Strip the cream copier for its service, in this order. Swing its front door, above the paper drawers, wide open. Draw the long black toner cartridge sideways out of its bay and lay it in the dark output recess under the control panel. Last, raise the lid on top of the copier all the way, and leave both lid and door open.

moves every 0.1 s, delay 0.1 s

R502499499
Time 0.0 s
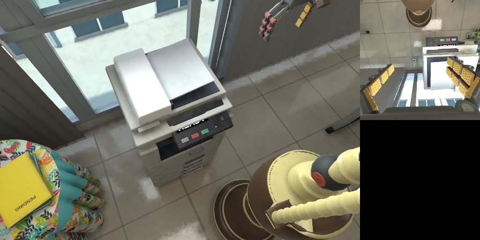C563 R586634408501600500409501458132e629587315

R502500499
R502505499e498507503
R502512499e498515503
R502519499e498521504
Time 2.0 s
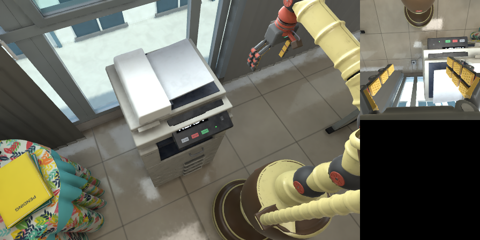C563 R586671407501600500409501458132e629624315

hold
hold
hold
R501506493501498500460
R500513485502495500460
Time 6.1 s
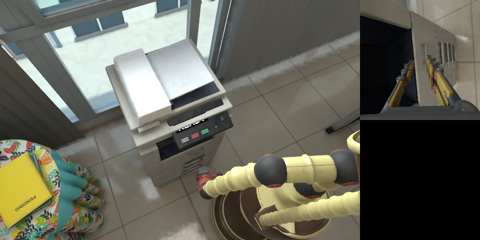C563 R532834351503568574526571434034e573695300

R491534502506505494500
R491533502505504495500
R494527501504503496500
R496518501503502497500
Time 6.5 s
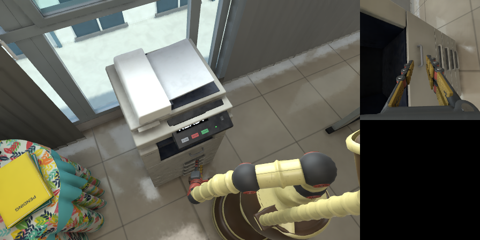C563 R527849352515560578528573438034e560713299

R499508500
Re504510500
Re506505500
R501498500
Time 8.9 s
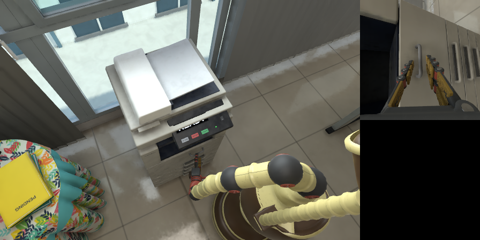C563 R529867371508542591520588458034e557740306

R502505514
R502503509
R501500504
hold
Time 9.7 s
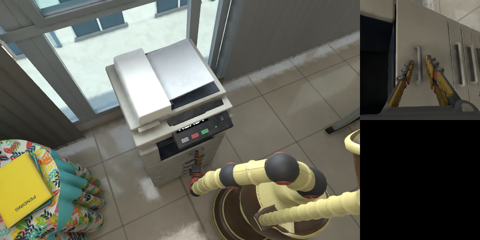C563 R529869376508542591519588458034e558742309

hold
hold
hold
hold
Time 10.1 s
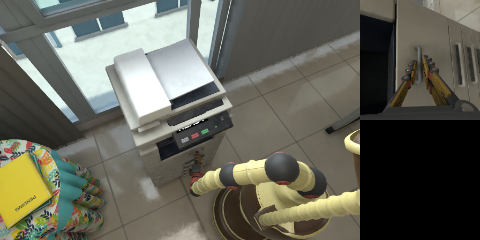C563 R530870376508542591520588458012e558742309

hold
hold
hold
hold
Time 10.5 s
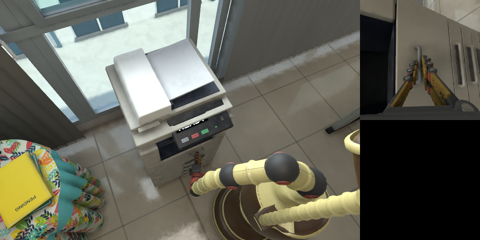C563 R530870376508542591520588458011e558742309

hold
R502498496499501500500
R504498490498503499500
R506498483495506498500
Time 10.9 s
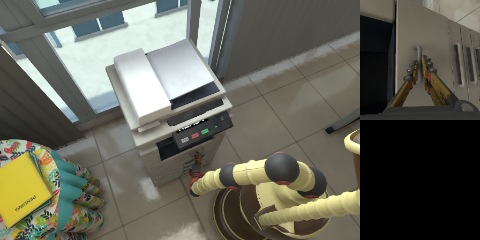C563 R530870374510542590519588457011e557741309

R507498475493508498500
R508497468491510497500
R508497462490512497500
R506497459489513498500
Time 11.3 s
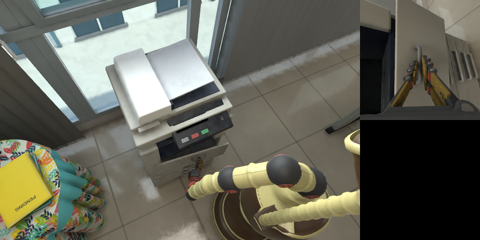C563 R533869361525551582515582444011e554736304

R505497457489514499500
R502497456488514499500
R500497455488514500500
R497498455489514501500
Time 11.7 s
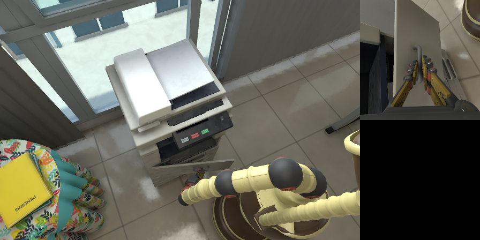C563 R534869343543562566504571430011e550731299

R495498455489515501500
R492498455489515502500
R490498456489515503500
R487498456490515503500
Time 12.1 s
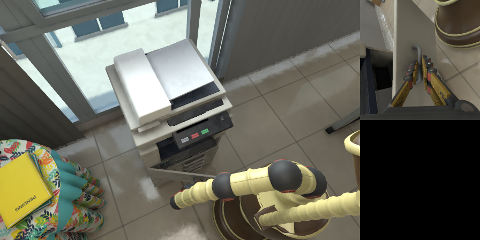C563 R532869324555571545487561422011e547729296

R484498456490516504500
R482498456491516504500
R479498457491516505500
R476498458492516505500
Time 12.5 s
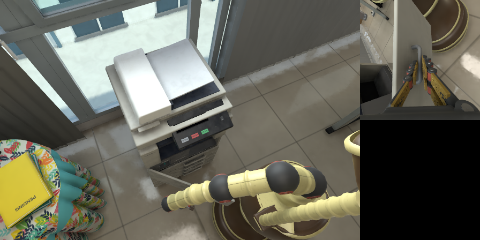C563 R524868305560577522466550420011e544730294

R474498459492516506500
R471498461493517506500
R468499462493517506500
R465499463494517506500
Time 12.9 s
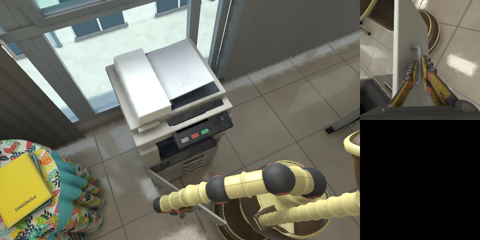C563 R512868288558581500445539426011e540732293

R463499465495517507500
R461499468496517507500
R459499470496518507500
R456499472497518506500
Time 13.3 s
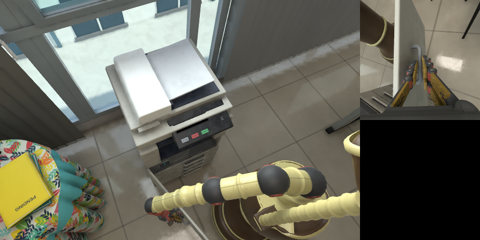C563 R496868273550584481426531440011e537737293

R454499475498518506500
R452499478498518506500
R450499481498518506500
R449499484499518506500
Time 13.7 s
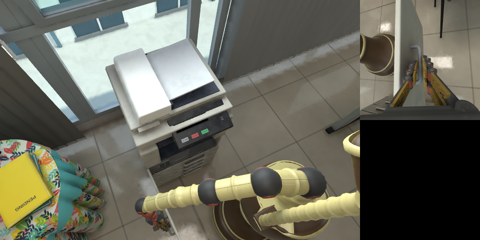C563 R475868263539586467412525460011e533746293

R449499487500518505500
R453499491500517504500
R460499495500514503500
R469499497500511503500
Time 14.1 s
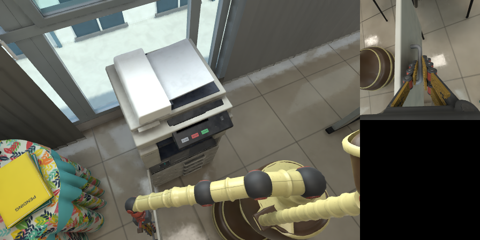C563 R455868259527587458404522482011e530758294

R478499499500508503500
R488499500500505502500
hold
hold
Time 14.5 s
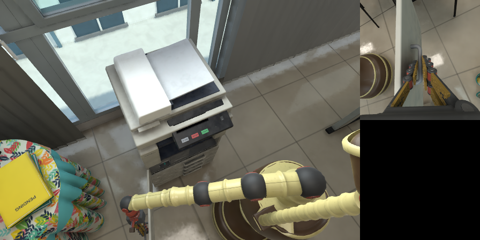C563 R448868258523587456403520490011e529765295

R504499500500500501511
hold
hold
hold
hold
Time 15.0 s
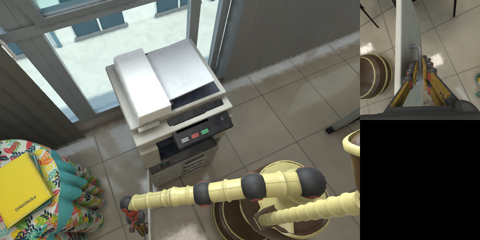C563 R448868258523587456403520490014e529766295

hold
hold
R503492503e496493501
R501484506
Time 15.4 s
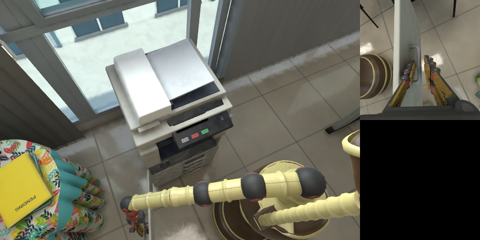C563 R448868258522587456403520490022e528763295

R498471511
R496463515501500500508
R496457518501498501500
R499456520502495503500
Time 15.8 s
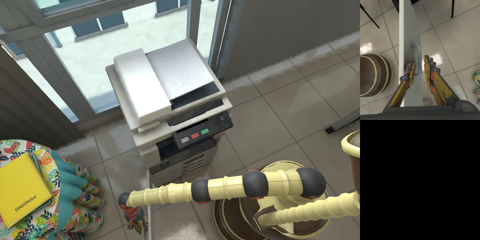C563 R446857263522587457402519490022e526749298

R507464520503488506500
R516474519505480510500
R523484519507475513500
R523486518508473514500
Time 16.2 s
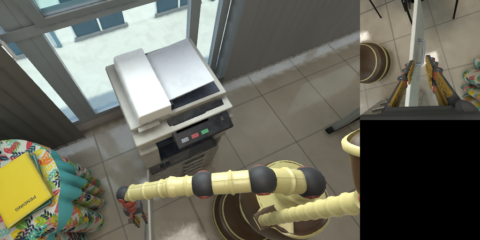C563 R449845272519592465405509470030e529726298

R523488518508473514500
R522488518507473514500
R522489519507473513500
R522490520508473512500
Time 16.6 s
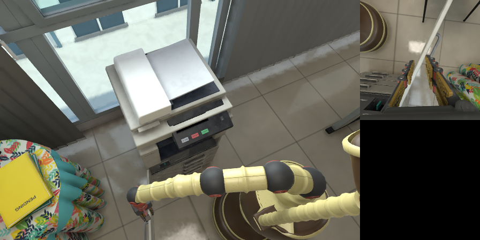C563 R458840280509598480423494436030e537707297

R522495521509472509500
R520500522509471506500
R519505524510471503500
R518509526511471500500
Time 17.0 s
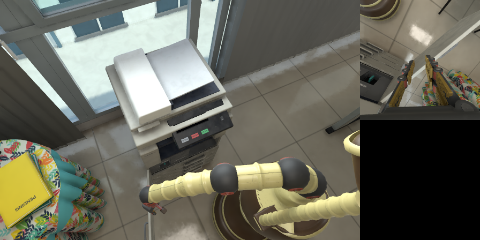C563 R466839290502600494456496410030e543699297

R518510526511471499500
R518510526511471499500
R517510526511471499500
R518511526511471499500
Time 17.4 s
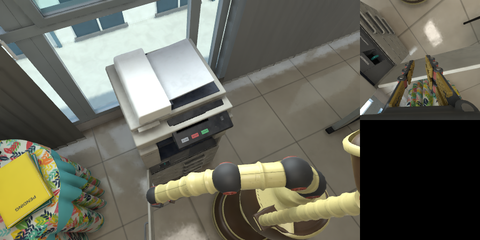C563 R473844301501599510497510401030e545698297

R517510526511471500500
R518510526512471500500
R517511526512471499500
R515512525512472498500
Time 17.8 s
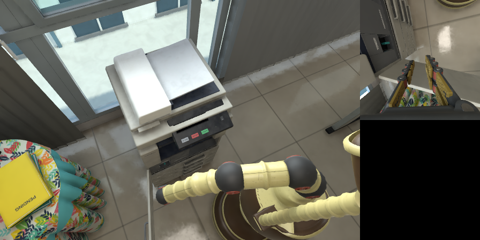C563 R480849312494597525539525411030e548698298

R513514524512472497500
R510515522512472495500
R508518521513473493500
R505520519514474492500
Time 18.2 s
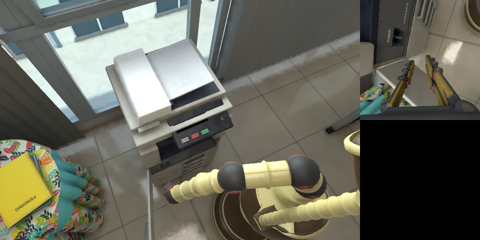C563 R485856322487592537572534439030e549704299

R503522518515475491500
R502522517516475490500
R501523516516476490500
R501522516516476490500
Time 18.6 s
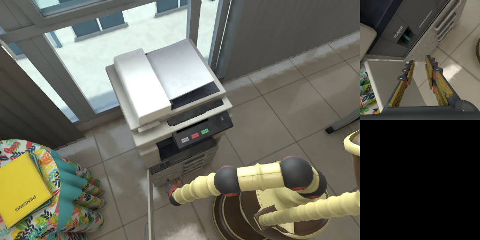C563 R486865330484585550593530478030e546716297

R501522516516475490500
R500523516515475490500e485533497
R500522515515477490500
R500520514514478491500
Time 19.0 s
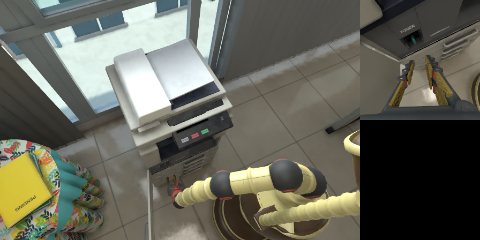C563 R485875337477576561597516517030e542728296

R501517511512481493500
R501511508508486495500
R500505504505492497500
R501501502
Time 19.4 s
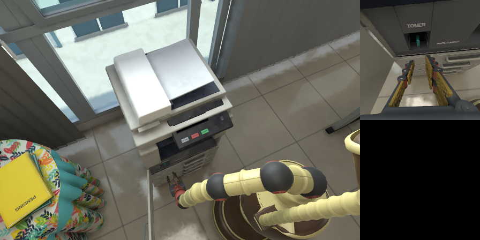C563 R485882341470569566591501541030e542737297

hold
hold
R500499501
R497502506
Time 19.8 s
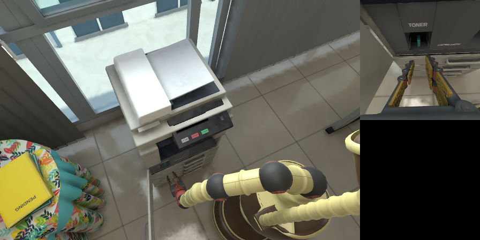C563 R485883341469568566591500542030e542737297

R494506513
R490511522
R488514528
R487512528
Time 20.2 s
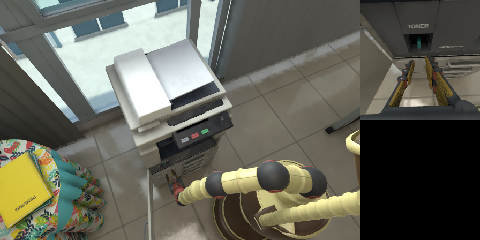C563 R481887348469568566591500542030e541743303

R490509523
R492505519
R492502517
R493501516
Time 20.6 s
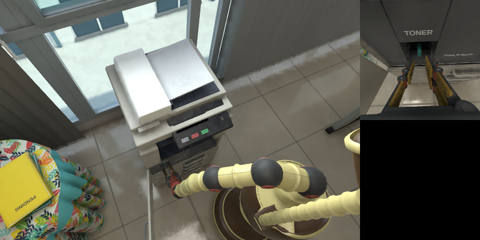C563 R477891358469568566591500542030e540748310

R494501516
R494501515
R494500513
R498499508
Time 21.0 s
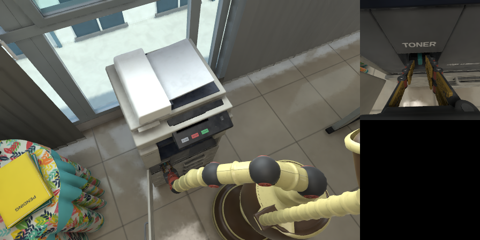C563 R473893365469568566591500542030e540751314

hold
hold
R501498499500500501470
hold
